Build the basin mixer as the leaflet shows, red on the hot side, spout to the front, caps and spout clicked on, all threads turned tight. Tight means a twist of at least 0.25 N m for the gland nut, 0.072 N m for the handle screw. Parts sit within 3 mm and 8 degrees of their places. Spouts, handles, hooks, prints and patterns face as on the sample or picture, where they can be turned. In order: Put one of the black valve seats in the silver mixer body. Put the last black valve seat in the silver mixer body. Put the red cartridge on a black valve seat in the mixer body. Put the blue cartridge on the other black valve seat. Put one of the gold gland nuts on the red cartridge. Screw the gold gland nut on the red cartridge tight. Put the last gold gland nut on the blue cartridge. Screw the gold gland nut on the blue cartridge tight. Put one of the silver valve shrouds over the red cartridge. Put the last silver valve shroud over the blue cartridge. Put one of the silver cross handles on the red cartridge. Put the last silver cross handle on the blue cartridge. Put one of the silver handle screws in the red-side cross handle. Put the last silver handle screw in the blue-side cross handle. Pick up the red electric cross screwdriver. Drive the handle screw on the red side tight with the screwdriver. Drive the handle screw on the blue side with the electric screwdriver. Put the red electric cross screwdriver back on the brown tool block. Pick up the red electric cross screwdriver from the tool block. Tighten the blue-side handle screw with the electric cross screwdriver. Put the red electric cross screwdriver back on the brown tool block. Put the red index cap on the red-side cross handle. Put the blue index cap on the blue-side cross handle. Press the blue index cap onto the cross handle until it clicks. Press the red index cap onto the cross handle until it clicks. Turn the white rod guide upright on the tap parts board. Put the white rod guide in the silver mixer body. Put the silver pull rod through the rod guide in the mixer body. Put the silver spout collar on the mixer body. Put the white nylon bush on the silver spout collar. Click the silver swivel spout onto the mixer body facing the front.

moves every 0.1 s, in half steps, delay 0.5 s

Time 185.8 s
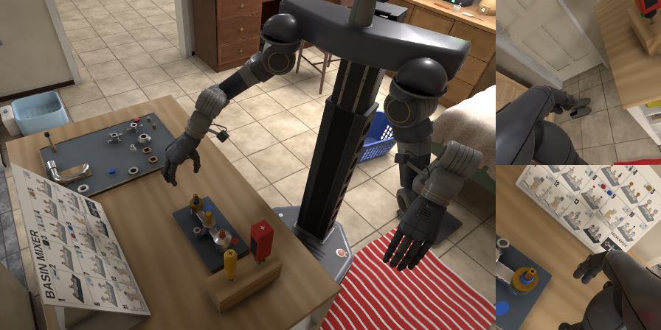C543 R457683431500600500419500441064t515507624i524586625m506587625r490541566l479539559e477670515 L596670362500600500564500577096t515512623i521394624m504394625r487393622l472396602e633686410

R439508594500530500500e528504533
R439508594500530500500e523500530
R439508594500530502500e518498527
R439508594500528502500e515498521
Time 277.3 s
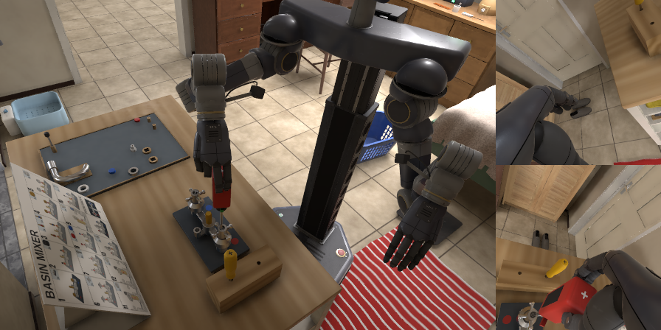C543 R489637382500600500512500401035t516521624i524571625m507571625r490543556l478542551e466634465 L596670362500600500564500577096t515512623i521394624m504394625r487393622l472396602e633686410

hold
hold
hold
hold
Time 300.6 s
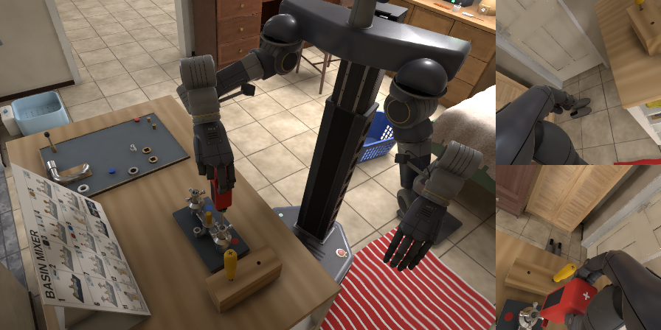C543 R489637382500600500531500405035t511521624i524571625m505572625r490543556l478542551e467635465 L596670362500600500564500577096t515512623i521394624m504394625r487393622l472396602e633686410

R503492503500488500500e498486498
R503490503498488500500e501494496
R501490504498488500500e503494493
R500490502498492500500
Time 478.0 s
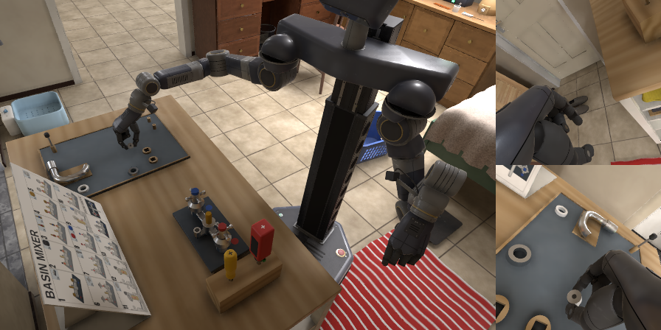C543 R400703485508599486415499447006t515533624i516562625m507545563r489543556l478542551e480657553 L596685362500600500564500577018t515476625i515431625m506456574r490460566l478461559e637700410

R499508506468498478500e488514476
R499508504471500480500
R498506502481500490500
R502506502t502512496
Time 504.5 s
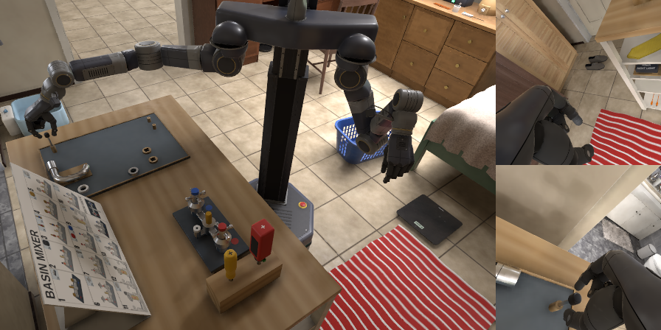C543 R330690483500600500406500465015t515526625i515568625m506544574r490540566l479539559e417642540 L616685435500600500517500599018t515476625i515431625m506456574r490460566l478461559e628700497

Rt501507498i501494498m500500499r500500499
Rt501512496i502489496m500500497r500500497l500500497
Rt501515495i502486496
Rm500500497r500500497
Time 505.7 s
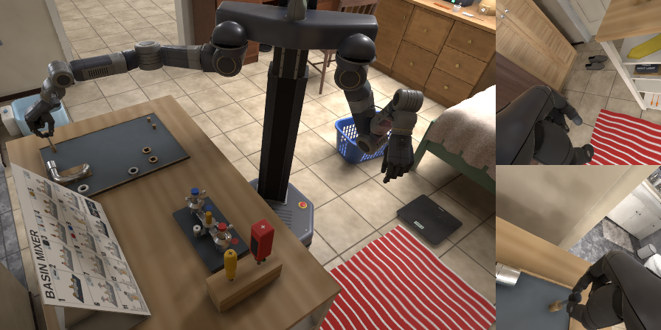C543 R330690483500600500406500465002t515536624i515561625m506544569r491540561l479540555e417642540 L616685435500600500517500599018t515476625i515431625m506456574r490460566l478461559e628700497

R531432483500494500500m500500497r500501499l500501498
R560444464500492500500e503470522
R581464451500490500500m500501498r499501499e506478525
R592480444500488498500e504490520
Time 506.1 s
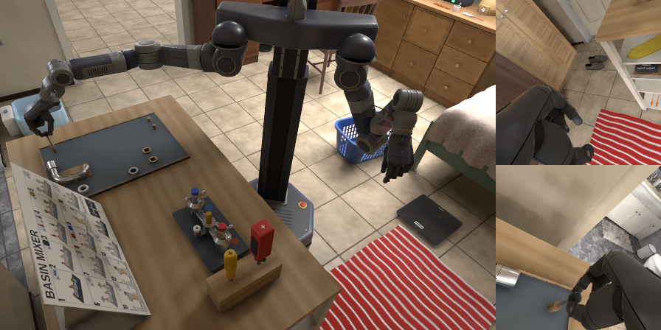C543 R330687483500600500406500465002t515535624i515560625m506544566r490540558l479541553e417640540 L616685435500600500517500599018t515476625i515431625m506456574r490460566l478461559e628700497

R596490442500486498500e503496512
R596494442500486500500r500502499e501494506
R596494442500486500500e500492500
R596492442500484498500e498492492
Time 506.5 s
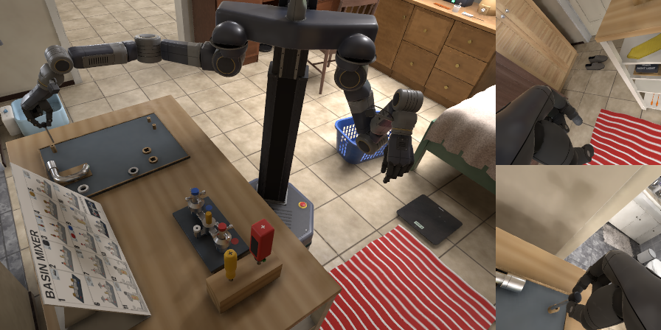C543 R339675477499600500408500461002t515535624i515560625m507544563r490541557l478542551e417634544 L616685435500600500517500599018t515476625i515431625m506456574r490460566l478461559e628700497

R595492440500484498500e497492486
R595494440500484500500 Le498500500
R595492440500484500500
R596492442500484498500
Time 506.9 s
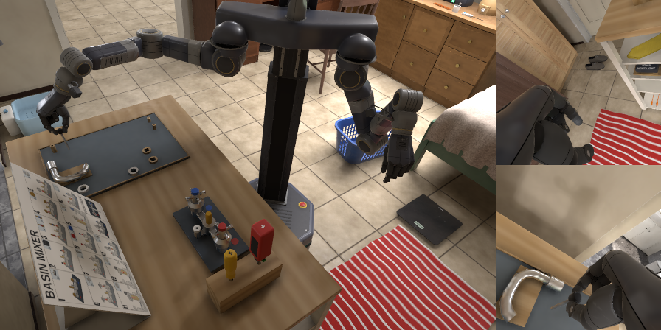C543 R359673464499600500412500452002t515535624i515560625m507545562r490542556l478542551e418632546 L616685435500600500517500599018t515476625i515431625m506456574r490460566l478461559e628700497

R596494442500484498500
R596492442500484500500
R596494442500484500500e494486446
R596494442500484500500
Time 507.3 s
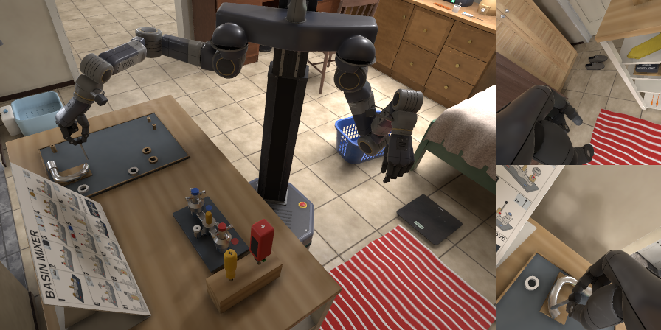C543 R379671450499600500418500442002t515535624i515560625m507545562r490543556l478542551e417630542 L616684435500600500517500599018t515476625i515431625m506456574r490460566l478461559e628700497

R596492442500484498500
R596492442500484498500e501488432
R594494442500484500500
R594494442500484500500
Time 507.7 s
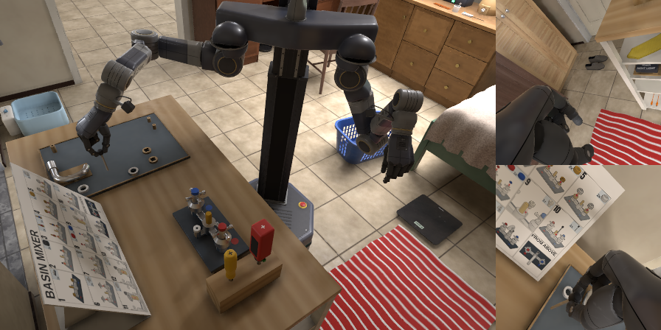C543 R400670437500600500426500433002t515535624i515560625m507545562r490543556l478542551e415629532 L616685435500600500517500599018t515476625i515431625m506456574r490460566l478461559e628700497

R595492440500484500500e513492421
R596492442498486500500e520486418
R596494442498486500500e525490419
R594494442500486498500e531494417
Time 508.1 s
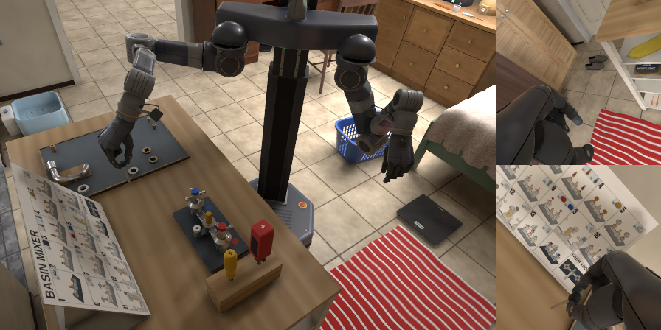C543 R420669424500600501435501424002t515535624i515560625m507545562r490543556l478542551e415627517 L616685435500600500517500599018t515476625i515431625m506456574r490460566l478461559e628700497

R592494442500486498500e537496418
R592498442500486500500e543496419
R585506448498488500500
R572514457498492500500
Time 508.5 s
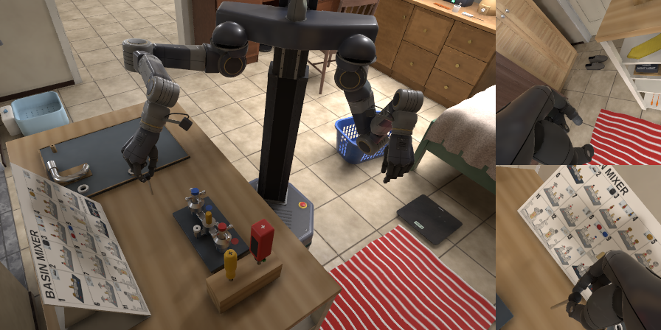C543 R438668412500600500443500418002t515535624i515560625m507545562r490543556l478542551e418625504 L616685435500600500517500599018t515476625i515431625m506456574r490460566l478461559e628700497

R551524470500494500500
R526532486500496500500
R507526496
R500512502
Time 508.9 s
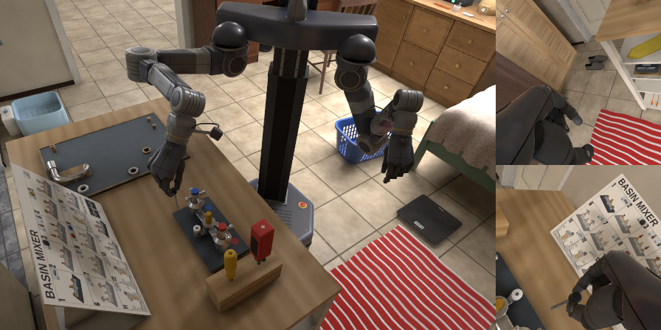C543 R461668397500600501453501412002t515535624i515560625m507545562r490543556l478542551e428624482 L616685435500600500517500599018t515476625i515431625m506456574r490460566l478461559e628700497

Rt501513496
hold
R500498502
hold
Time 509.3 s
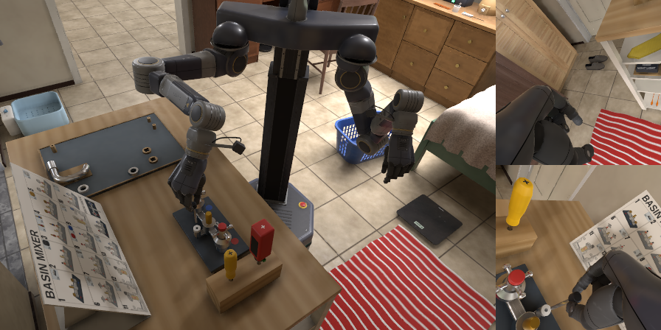C543 R470673391500600501456501410002t515535624i515560625m507545562r490543556l478542551e432627476 L617685434500600500517500599018t515476625i515431625m506456574r490460566l478461559e628700497

hold
R498498502
hold
R498498502
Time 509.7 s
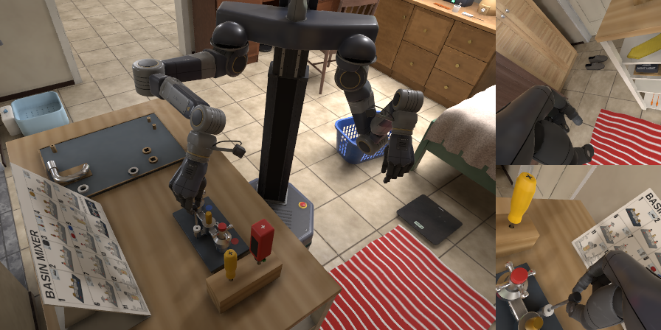C543 R470675391500600501456500410003t515535624i516560625m507545562r490543556l478542551e432628476 L617685435500600500517500599018t515476625i515431625m506456574r490460566l478461559e628700497

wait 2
R499506504498500500500e498498502
R499512506496500499500
R498514509
R500514508496500499500
R499510504
R500506502
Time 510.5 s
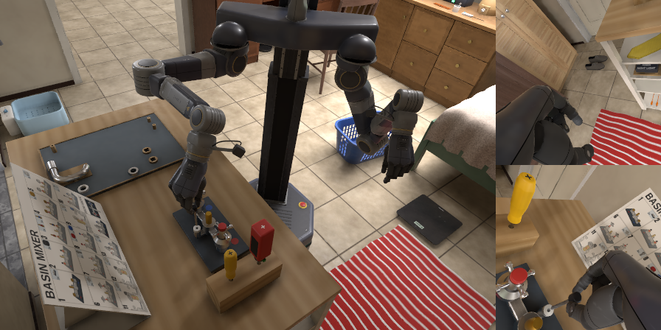C543 R470675391500600500456500410003t515535624i516560625m507545562r490543556l478542551e431627477 L617685435500600500517500599018t515476625i515431625m506456574r490460566l478461559e628700497

R500506502
R500508502
R498506502
hold
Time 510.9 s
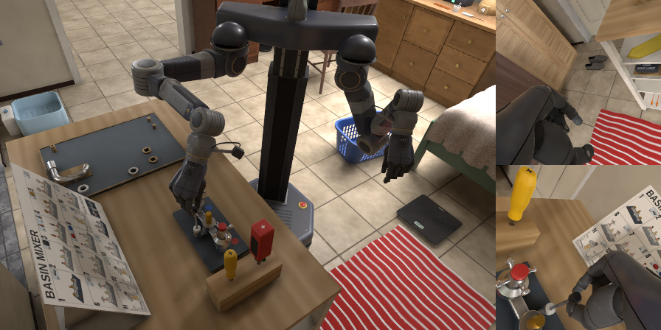C543 R470678392501600497456498410003t515535624i516560625m507545562r490543556l478542551e430629478 L617685435500600500517500599018t515476625i515431625m506456574r490460566l478461559e628700497

hold
hold
R500508502
R500516502
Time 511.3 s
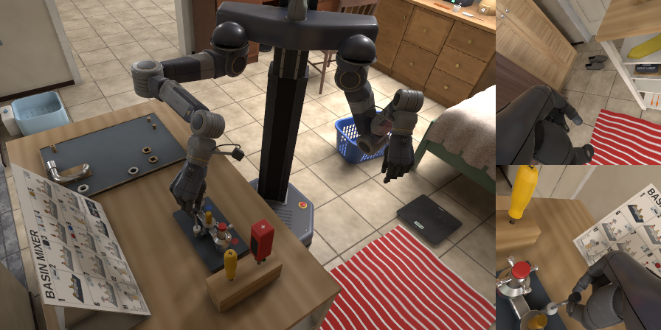C543 R470680392501600497456498410003t515535624i516560625m507545562r490543556l478542551e430630478 L617685435500600500517500599018t515476625i515431625m506456574r490460566l478461559e628700497

R500522502
R500524502
R500522502e502506498
R500514502
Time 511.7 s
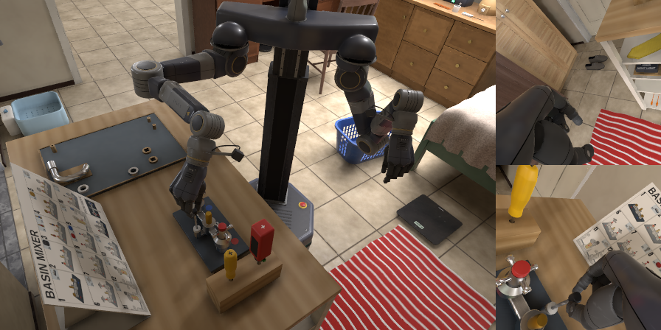C543 R470681392501600497456498410003t515535624i516560625m507545562r490543556l478542551e430631478 L617685435500600500517500599018t515476625i515431625m506456574r490460566l478461559e628700497

R500506502
hold
hold
Rt500507498i501493498
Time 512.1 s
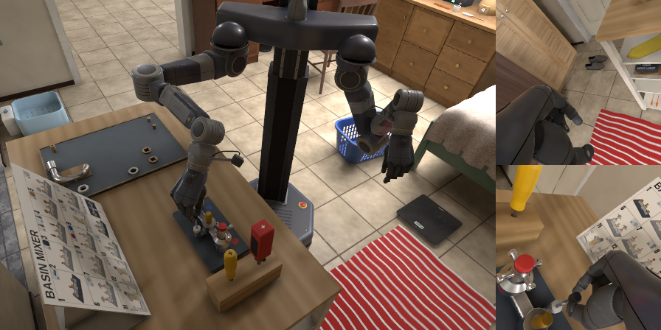C543 R470686392501600497456498410003t515535624i516560625m507545562r490543556l478542551e430633478 L616685435500600500517500599018t515476625i515431625m506456574r490460566l478461559e628700497

Rt499500500i500499500
Rt500498500i500502500
Rt500497500i499503500
Rt501497500i500504500
Rt501495500i500504500m500500502r500499502l500499501
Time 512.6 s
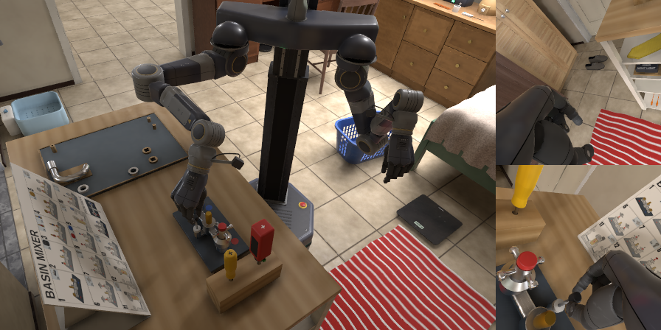C543 R470687392501600497456498410003t515535624i516560625m507545562r490543556l478542551e430633478 L617685435500600500517500599018t515476625i515431625m506456574r490460566l478461559e628700497

Rt500496500i500502500m500497504r500497503l500498505
Rm500499506r500498506l500499504
Rm500499508r500499504l501498504
Rl501499504
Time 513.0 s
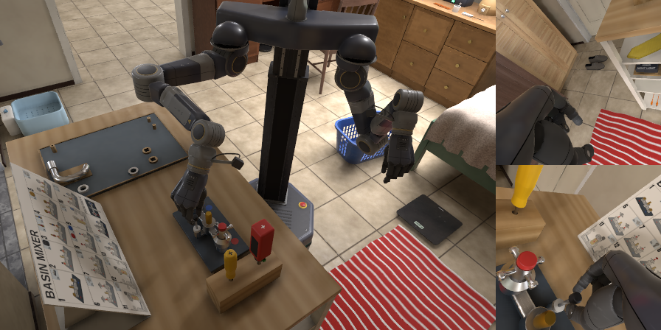C543 R470687392501600497456498410007t515532624i515563625m507545562r490543556l478542551e430633478 L617685435500600500517500599018t515476625i515431625m506456574r490460566l478461559e628700497

Rm500500505r500500502l501499504
Rr500500502
Rm500500502r500500502
Rr500500502l500500501
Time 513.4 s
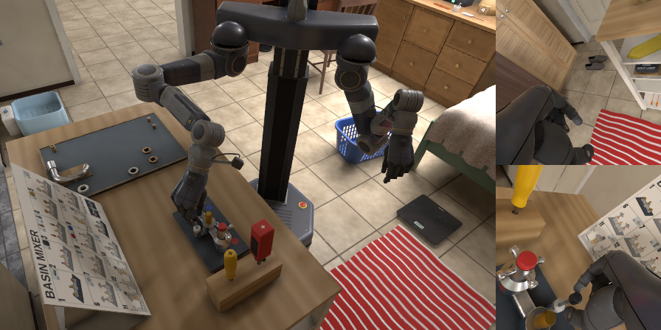C543 R470687392501600497456498410012t515528624i515566625m507543568r490540561l478540555e430633478 L617685435500600500517500599018t515476625i515431625m506456574r490460566l478461559e628700497

Rr500500502
R498490502r500500502
R499472504
R491460514500504500500
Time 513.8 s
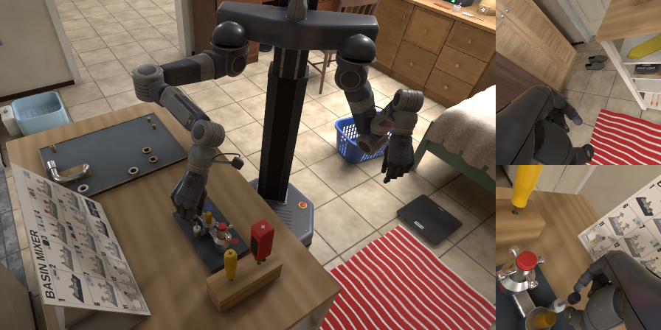C543 R470687392501600497456498410012t515528624i515566625m507543574r490540564l479539559e430633478 L617685435500600500517500599018t515476625i515431625m506456574r490460566l478461559e628700497

R476458528500510500500
R457470547500518500500t500504499i500497499e479478533
R439490565502524500500t501514496i502486496m500500498r500500498l500500499e470484550
R431508575502528500500t500504499i500497499m499500500r500499500l501500500e463498564
R429514575500530500500t501513496i502488496m500500499r500500499l501501499e467502565
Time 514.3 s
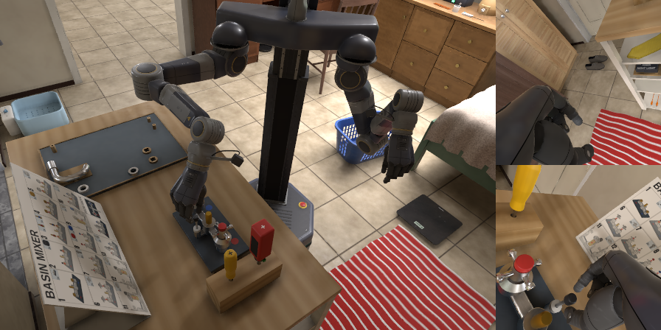C543 R469682393500600497455498411012t515528624i515566625m507543574r490540566l478539559e429631479 L617685435500600500517500599018t515476625i515431625m506456574r490460566l478461559e628700497

R429516575502532500500t500495502i499505502m500500502r500500501l500500501
R429516575502534500500t500503499i500496499m500501500r500501500l500500499
R429514575502534500500t499492503i498507503m500500501r500500501l500500501
R429516575502534500500t500505499i500496499m500500499r500500499l500500499e481502570
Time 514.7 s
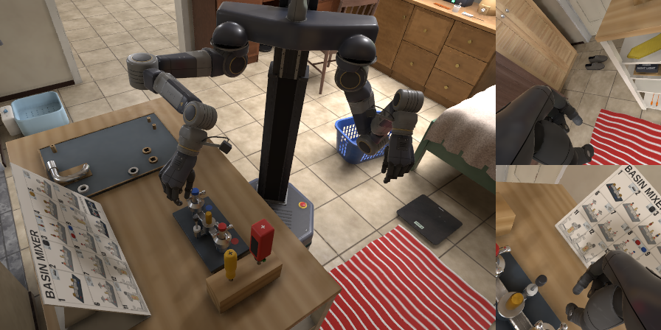C543 R457679406500600498441498420000t516537622i516557623m507543573r490540565l479539559e423628490 L617685435500600500517500599018t515476625i515431625m506456574r490460566l478461559e628700497

R429516577502534500500t500496502i499505502m500500501r500500501l500500501e486500567 Le497498503
R429514577502534502500t500496501e489504568
R429516575500532502500e493504569
R429516575500532500500e497506570
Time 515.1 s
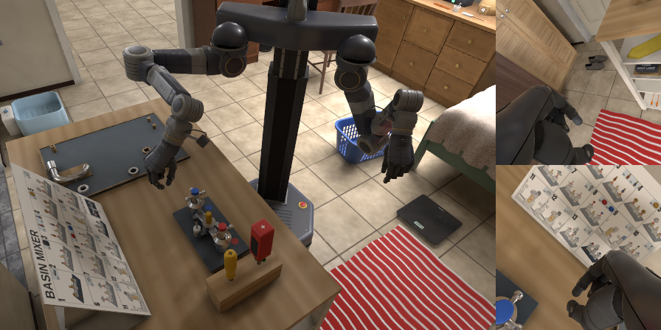C543 R442683422500600498422499437000t515537623i516557624m506544574r490540565l479539559e417630505 L616685435500600500517500599018t515476625i515431625m506456574r490460566l478461559e629700496

R431516575502532500500t500499500e499508570
R431518575502532500500e504510563
R436524570502528500500e507512558
R442528562500524500500e508510552
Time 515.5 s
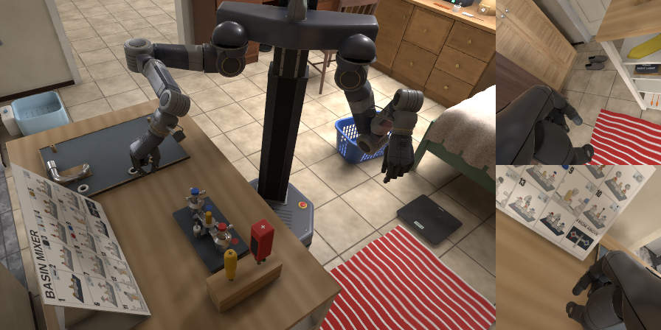C543 R426686438500600498409499458005t515533624i515561626m506544574r490540566l478539560e415631521 L616685435500600500517500599018t515476625i515431625m506456574r490460566l478461559e628700497

R457532547500518502500
R475538526500510502500
R490532512500506500500
hold
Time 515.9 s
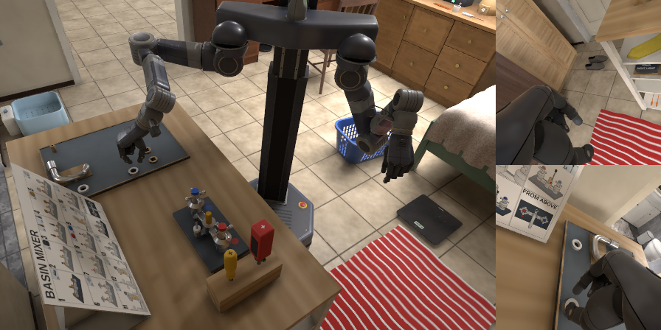C543 R411691454500600499402500480006t515532624i515562626m506544575r490540566l478539560e416633536 L616685435500600500517500599018t515476625i515431625m506456574r490460566l478461559e628700497

hold
R502498502
hold
hold
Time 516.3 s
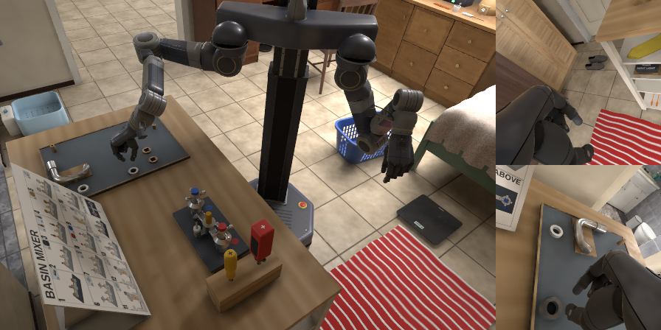C543 R404698461500600500401500489006t515532624i515562626m506544575r490540566l478539560e417636541 L616685435500600500517500599018t515476625i515431625m506456574r490460566l478461559e628700497

R500512492
R496526484
R497534486502500500500
R499534494e498510482
R502530500e500512490
R502520500e501514494
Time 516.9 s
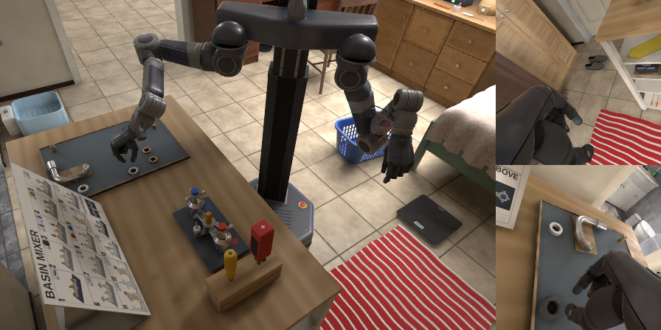C543 R404699461500600499400500490006t515532624i515562626m506544575r490540566l478539560e416638540 L616685435500600500517500599018t515476625i515431625m506456574r490460566l478461559e628700497

R502508502e500506500
R502504502
hold
hold
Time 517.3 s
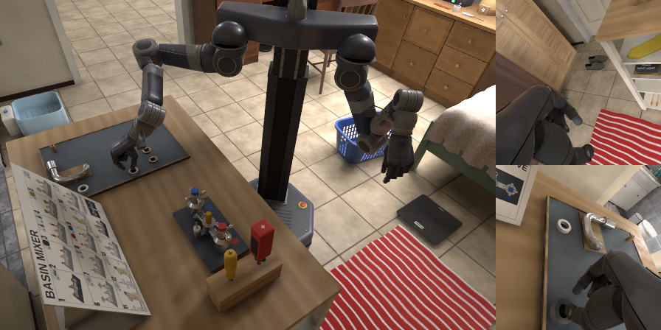C543 R404707458500600501400500490006t515532624i515562626m506544575r490540566l478539560e416641537 L616685435500600500517500599018t515476625i515431625m506456574r490460566l478461559e628700497

R502502502
R502500502t500504500i500496500
Rt500505500
Ri501495500
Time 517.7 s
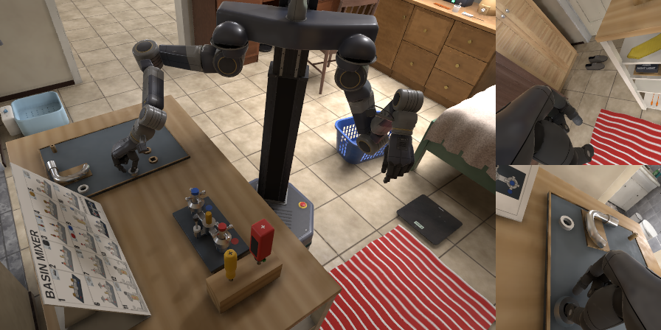C543 R404708458500600500400500491006t515532624i515561625m506544575r490540566l478539560e416642537 L617685435500600500517500599018t515476625i515431625m506456574r490460566l478461559e629700497

R502500502t500505500i501493500
Rt500504500
Rt500504500i501493499
Rt500503499i501493498m500500499
Rt501508497i502489496m500500497r500500498l501500498
Rt501513495i502485494r500500497l501500497
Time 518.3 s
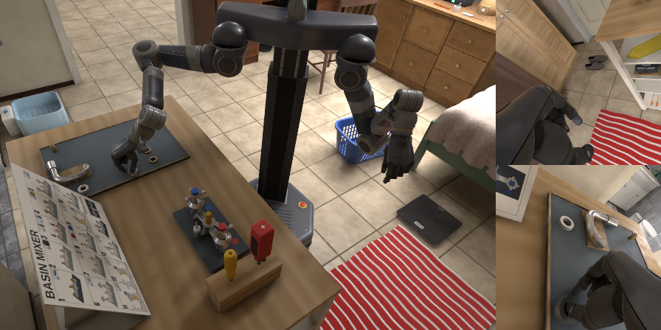C543 R403708458500600500400500491000t515536624i516558626m506544575r490540566l478539560e416642537 L616685435500600500517500599018t515476625i515431625m506456574r490460566l478461559e629700497

Rm500500497
Rt501514495m500500497r500500497l501500497
Rm500500497r500500497
Rm500500497l500500498
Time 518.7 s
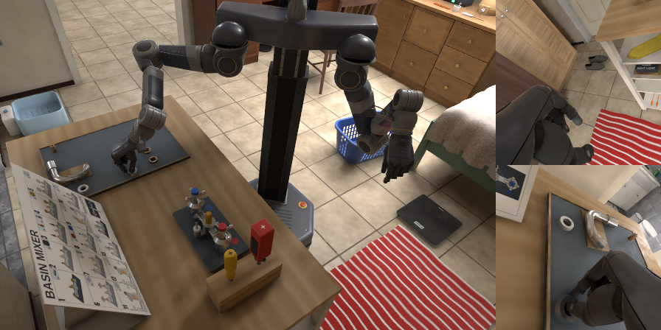C543 R403708458500600500400500491000t515537625i516556627m506544574r490540566l478539560e416642537 L616685435500600500517500599018t515476625i515431625m506456574r490460566l478461559e629700497

Ri503486495m500500497r500500497l500500498
hold
Rt502513496m500500497r500500497l500501498
Re504526507
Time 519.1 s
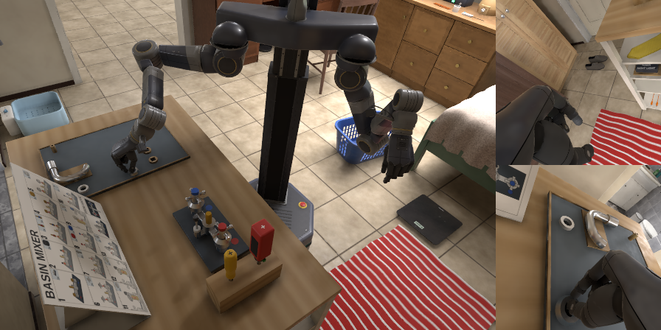C543 R404708458500600500400500490000t515538624i516554626m506544570r490540562l479539556e416642537 L616685435500600500517500599018t515476625i515431625m506456574r490460566l478461559e629700497

Rm500500497r499501498l500501498e510552506
Re513562511
Re516562507
Rt503513495m500501499r500501499l500501499e515552505
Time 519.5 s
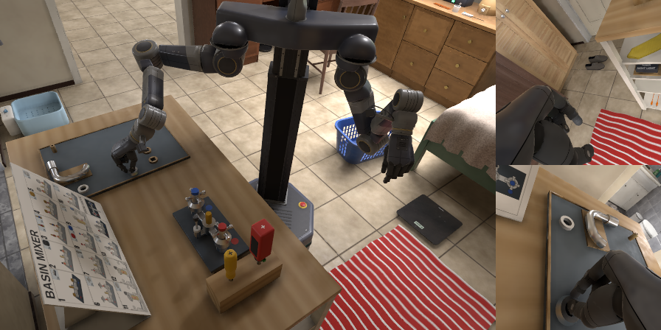C543 R404708458500600500400500490000t515539624i518555626m507544567r491540559l479539554e416642537 L616685435500600500517500599018t515476625i515431625m506456574r490460566l478461559e629700497

hold
hold
R500490502r500502499
R500476502500498500500
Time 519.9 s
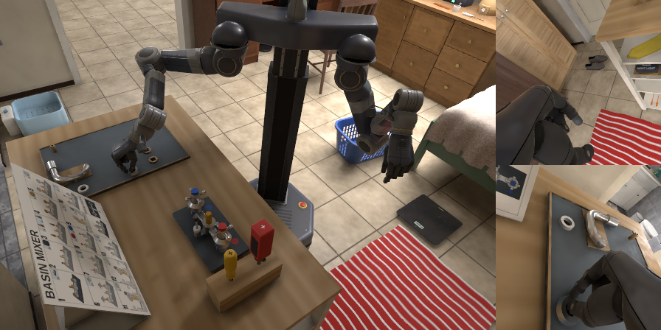C543 R404708458500600500400500490000t515539624i518555626m507544564r490541557l479540552e418650538 L616685435500600500517500599018t515476625i515431625m506456574r490460566l478461559e629700497

R500466502500486502500
R500464502500472502500
R500466502500466500500
R500468502498464498500
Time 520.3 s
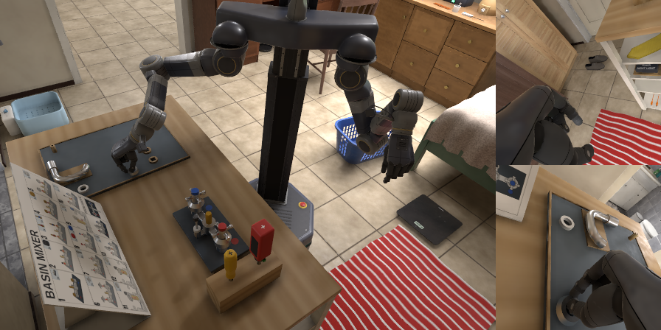C543 R404708458500600500400500490000t515539624i518555626m507545563r490542556l478541551e420656539 L616685435500600500517500599018t515476625i515431625m506456574r490460566l478461559e628700497

R500470502498462500500e506478538
R500470502500462500500e506476534
R502472502500462500500e507480531
R502472502500462500500t504512496e509484529
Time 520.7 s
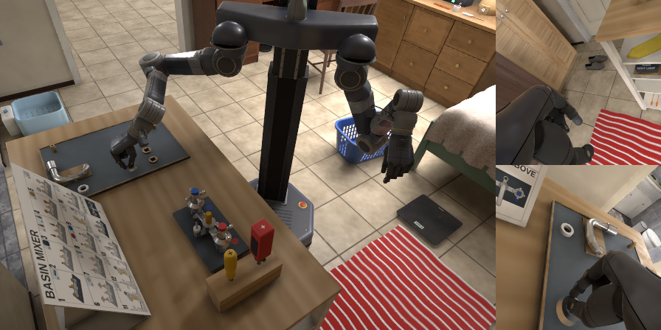C543 R404702458500600501402500480000t515539624i518555626m507545563r490543556l478541551e419653542 L616685435500600500517500599018t515476625i515431625m506456574r490460566l478461559e628700497

R505474503500464500500e509484529
R505474505500464500500e509484531
R508476506500462500500e511488530
R510476508500462498500
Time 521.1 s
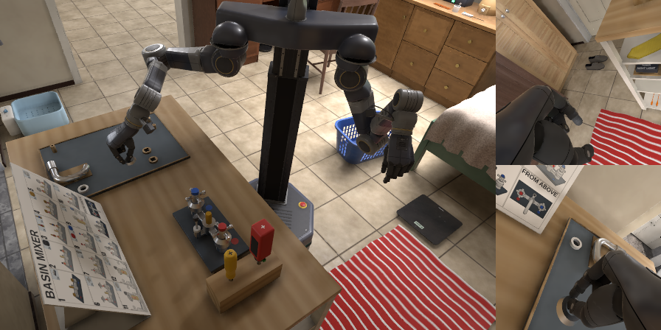C543 R404695458500600501413500450000t515539624i518555626m507545563r490543556l478541551e421648551 L616685435500600500517500599018t515476625i515431625m506456574r490460566l478461559e629700497

R512480510500462498500
R513484511498462500500e514522517
R515486513500464500500e517570504
R518488514500464500500e519584494
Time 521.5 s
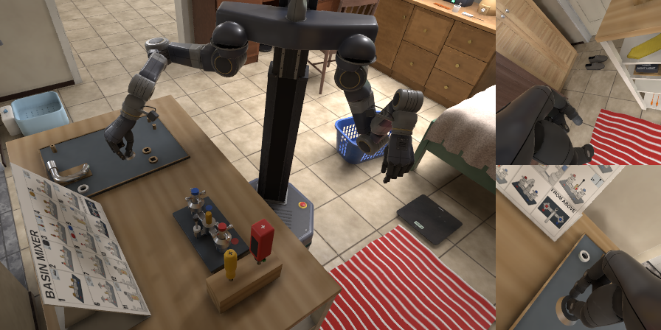C543 R404690458500600501428500431000t516539624i518555626m507545563r490543556l478541551e423645556 L616685435500600500517500599018t515476625i515431625m506456574r490460566l478461559e629700497

R520492514500462500500e518570490
R520496514500462500500e514548491
R520496514500462500500e510534492
R520496514500462500500e509526494
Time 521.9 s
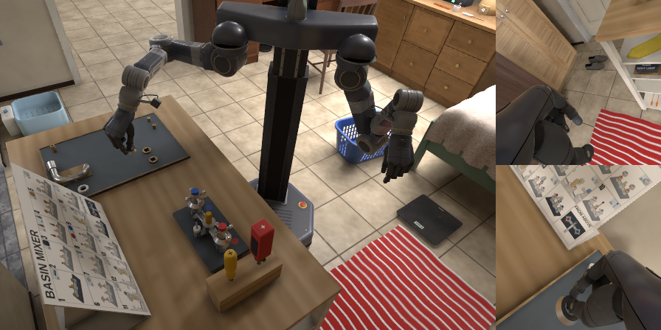C543 R407686460500600500453500411000t516539624i518555626m507545563r490543556l478541551e426651560 L616685435500600500517500599018t515476625i515431625m506456574r490460566l478461559e629700497

R520498514500462500500e506522490
R520500514500462500500e506530482
R520498516500462500500e508540472
R520498516502462500500e507540466
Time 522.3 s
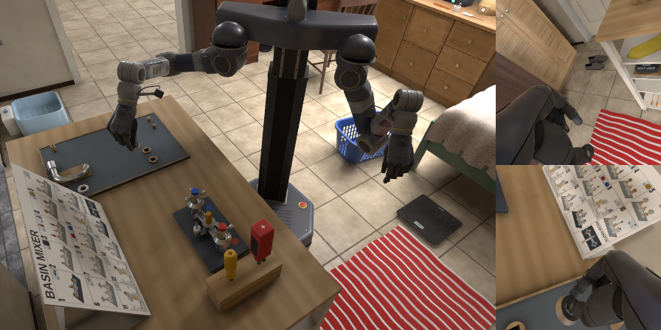C543 R410684463500600500476500403000t516539624i518555626m507545563r490543556l478541551e429661559 L616685435500600500517500599018t515476625i515431625m506456574r490460566l478461559e629700497

R520500514502464500500e505532468
R520502514500464500500t504513495
R520502514500462500500
R518504514500462500500
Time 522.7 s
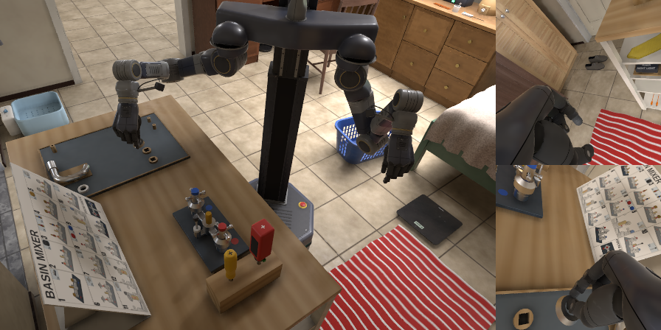C543 R415684466500600500509500400000t516539624i518555626m507545563r490543556l478541551e432670555 L616685435500600500517500599018t515476625i515431625m506456574r490460566l478461559e628700497

R518506514500464500500
R519510512500464500500
R517514511500462500500e491488498
R515516511502462500500e488484501
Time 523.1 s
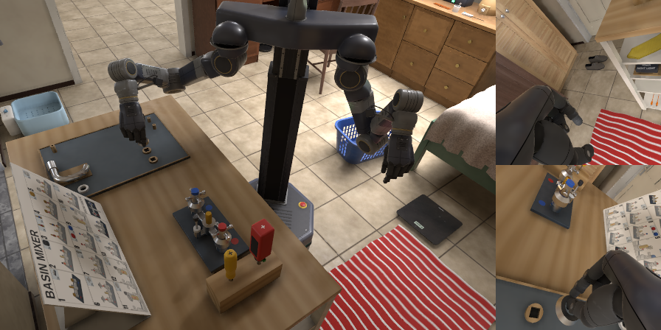C543 R419684468500600500533500405000t516539624i518555626m507545563r490543556l478541551e432674551 L616685435500600500517500599018t515476625i515431625m506456574r490460566l478461559e628700497

R511518512502464500500e490490494
R508522508500464500500e493496487
R507524505500462500500e492498483
R505526503500462500500e489496480
